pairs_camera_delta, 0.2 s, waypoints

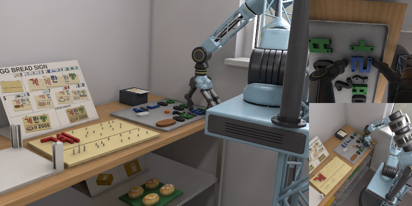R 228 28 1761, -2 97 25, 77 18 -62, 67, tips 0 -47 176, 30 124 157, 0 44 178, -30 125 157. Camera 490, 3 -97 -25

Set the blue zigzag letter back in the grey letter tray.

position x=+1 y=+1 z=+0 rotation rx=-0.2 ry=+0.4 rz=+0.5 grip=-10 thumb thumb_x=+0 thumb_y=+5 thumb_z=+0 index index_x=+0 index_y=+0 index_z=-1 middle middle_x=+0 middle_y=-5 middle_z=+0 ring ring_x=+0 ring_y=+0 ring_z=+0
